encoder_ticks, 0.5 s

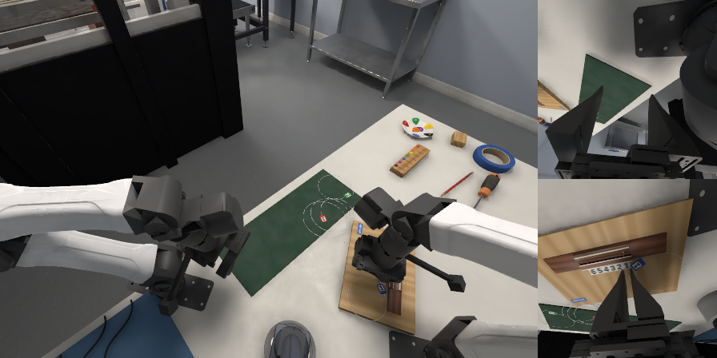R joints 47 -14 136 55 87 -38, 192 -184 36, 0 8 -100, -100 9 1, 10. L joints 69 -47 142 69 104 49, 110 194 80, 32 -17 -93, 30 95 -6, 75. Camera -85 20 642, 63 16 -76, 25 -97 0
2581,1884,3597,2671,3035,1618,10,2828,1513,3659,2836,3228,2611,75

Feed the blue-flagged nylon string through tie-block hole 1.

2383,1679,3694,2661,2852,1443,10,2828,1513,3660,2836,3228,2611,75
